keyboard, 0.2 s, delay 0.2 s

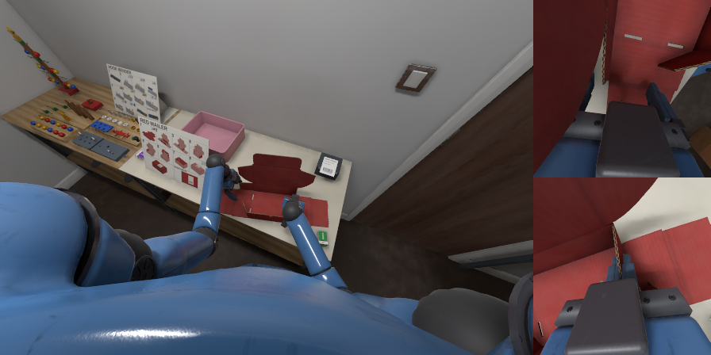R 139 816 384, 19 79 58, 95 -1 -30, 7. L -153 805 441, 26 97 -4, -15 0 -99, 94. Base. Camera 848, 0 84 54, 100 0 0

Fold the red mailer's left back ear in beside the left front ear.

R> x7 L> d11 s24
